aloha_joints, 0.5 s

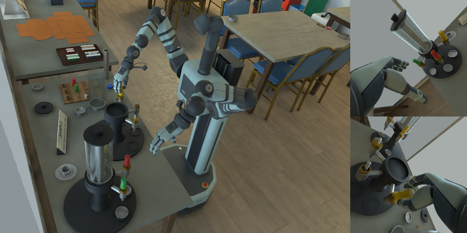R joints 162 34 34 123 29 -14 -33, 462 -134 1004, 2 2 -100, 86 50 3, 31, tips 13 17 104, 20 61 105, 6 62 106, -8 34 55. L joints 169 41 27 79 64 -34 -58, 502 400 1140, 0 -1 -100, -100 -6 0, 81, tips 13 10 103, 18 -89 104, 3 -89 105, -11 -90 102. Torso joints 625. Base. Camera 918 996 1939, -45 -60 -66, -87 47 16
[2.941, 0.718, 0.468, 1.386, 1.115, -0.591, -1.014, 1.00, 0.013, 0.010, 0.103, 0.018, -0.089, 0.104, 0.003, -0.089, 0.105, -0.011, -0.090, 0.102, 2.829, 0.592, 0.590, 2.138, 0.500, -0.239, -0.581, 0.39, 0.013, 0.017, 0.104, 0.020, 0.061, 0.105, 0.006, 0.062, 0.106, -0.008, 0.034, 0.055, 0.625, 0.000, 0.000, 0.000]

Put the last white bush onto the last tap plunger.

[2.940, 0.716, 0.468, 1.386, 1.115, -0.591, -1.013, 1.00, 0.013, 0.010, 0.103, 0.018, -0.089, 0.104, 0.003, -0.089, 0.105, -0.011, -0.090, 0.102, 2.802, 0.719, 0.800, 1.975, 0.757, -0.428, -0.744, 0.32, 0.013, 0.023, 0.104, 0.019, 0.059, 0.105, 0.005, 0.058, 0.104, -0.008, 0.034, 0.056, 0.625, 0.000, 0.000, 0.000]
